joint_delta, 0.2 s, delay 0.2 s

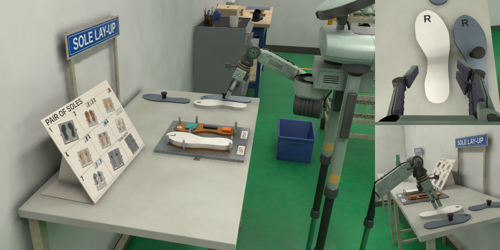R joints 102 82 -63 120 89 -96 -161, 588 -300 74, 39 -2 -92, -6 -100 0, 81. Torso joints 598. Base. Camera 353 1550 712, 22 -89 -40, -97 -24 1

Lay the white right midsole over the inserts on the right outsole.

R498494491502488505501500 B500500500
